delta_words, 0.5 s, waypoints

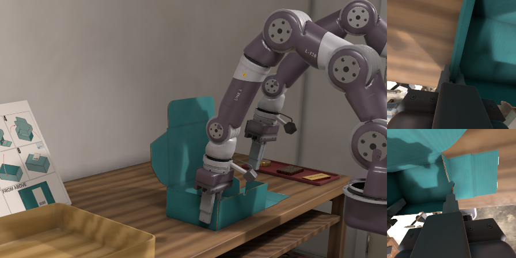R 184 387 1585, -18 98 1, 59 10 80, 0. L 59 471 1380, -10 99 8, 60 0 80, 13. Base. Camera 503, 1 18 98, 100 -5 0

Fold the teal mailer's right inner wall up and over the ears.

R right 98 down 40 away 100 tipnear 4 ccw 1 tipleft 4 open 1 L down 1 tipaway 0 close 13 B500500500
